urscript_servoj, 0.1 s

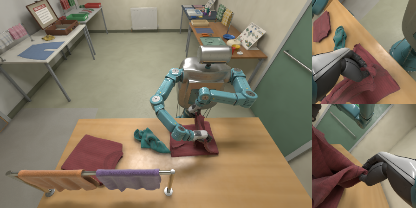R joints 90 33 -75 66 -42 66 106, 580 -76 974, -2 47 -88, -5 88 47, 5, tips 15 41 121, 21 60 124, 4 62 124. L joints 105 -4 -82 92 93 -88 10, 368 -86 974, -3 47 -88, -5 88 47, 4, tips 15 -39 122, 20 -56 124, 5 -59 124. Torso joints 234. Base. Camera 1048 -380 1793, -70 -1 -72, -1 100 -1
servoj([1.5643, 0.5727, -1.3165, 1.1522, -0.7255, 1.1558, 1.8536]) # right
rq_move(241) # right
set_thumb([0.015, 0.041, 0.121]) # right
set_index([0.021, 0.060, 0.124]) # right
set_middle([0.004, 0.062, 0.124]) # right
servoj([1.8407, -0.0664, -1.4389, 1.6062, 1.6295, -1.5425, 0.1745]) # left
rq_move(245) # left
set_thumb([0.015, -0.039, 0.122]) # left
set_index([0.020, -0.056, 0.124]) # left
set_middle([0.005, -0.059, 0.124]) # left
set_torso([0.234])
set_base([0.000, 0.000, 0.0000])

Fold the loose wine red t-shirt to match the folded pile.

servoj([1.5494, 0.5726, -1.3130, 1.1376, -0.7216, 1.1616, 1.8317]) # right
rq_move(255) # right
set_thumb([0.017, 0.050, 0.118]) # right
set_index([0.020, 0.053, 0.121]) # right
set_middle([0.004, 0.059, 0.123]) # right
servoj([1.8416, -0.0747, -1.4600, 1.5948, 1.6296, -1.5218, 0.1704]) # left
rq_move(255) # left
set_thumb([0.017, -0.051, 0.118]) # left
set_index([0.020, -0.049, 0.121]) # left
set_middle([0.005, -0.056, 0.123]) # left
